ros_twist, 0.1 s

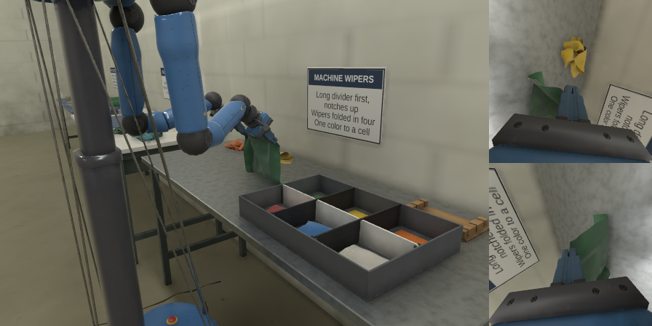R 532 6 191, 71 10 -70, -70 1 -71, 2. L 534 227 189, 71 13 -70, 70 0 71, 2. Base. Camera -281 -1105 512, 50 82 -29, 85 -53 -5

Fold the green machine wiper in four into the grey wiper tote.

right_twist: {linear: {x: -0.080, y: 0.003, z: -0.071}, angular: {x: 0.00, y: 0.03, z: -0.01}}
right_gripper: {position: 0.000}
left_twist: {linear: {x: -0.081, y: 0.000, z: -0.069}, angular: {x: 0.03, y: 0.05, z: 0.00}}
left_gripper: {position: 0.000}
cmd_vel: {linear: {x: 0.000, y: 0.000}, angular: {z: 0.00}}
